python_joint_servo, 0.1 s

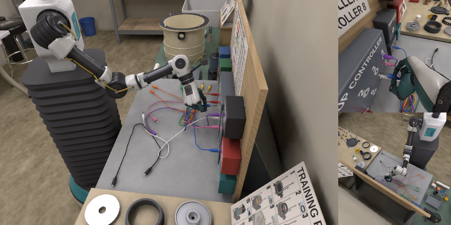R joints 33 0 77 -31 -89 118, 595 -330 924, 58 4 -82, -30 -92 -26, 2, tips 18 34 106, 20 56 109, 6 45 62, -10 43 55, -22 42 50. Torso joints 379. Base. Camera 340 -1115 1583, 9 76 -64, 99 -16 -5
arm.servo_j([0.575, 0.001, 1.339, -0.547, -1.560, 2.054])
arm.gripper.move(0.002)
arm.move_thumb(0.018, 0.034, 0.106)
arm.move_index(0.020, 0.056, 0.109)
arm.move_middle(0.006, 0.045, 0.062)
arm.move_ring(-0.010, 0.043, 0.055)
arm.move_little(-0.022, 0.042, 0.050)
torso.move(0.379)
base.move(0.000, 0.000, 0.000)

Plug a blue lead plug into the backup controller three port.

arm.servo_j([0.588, 0.006, 1.323, -0.536, -1.565, 2.041])
arm.gripper.move(0.000)
arm.move_thumb(0.018, 0.040, 0.102)
arm.move_index(0.020, 0.044, 0.102)
arm.move_middle(0.006, 0.045, 0.063)
arm.move_ring(-0.010, 0.044, 0.054)
arm.move_little(-0.022, 0.042, 0.051)
